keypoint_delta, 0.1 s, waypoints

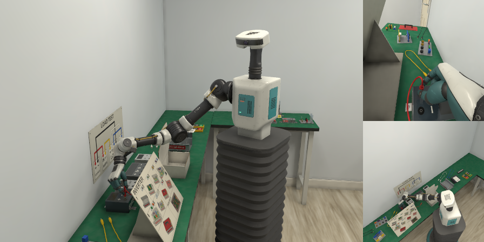R -292 815 1472, 38 89 -25, -54 -1 -84, 0, tips 14 37 124, 16 58 126, 7 45 63, -10 43 57, -22 42 51. Base. Camera 920, 0 30 96, 100 1 0

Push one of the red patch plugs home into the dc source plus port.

R499500500498499497503499504t502509497i501490497m500500500r500500500l500500500 B500500500
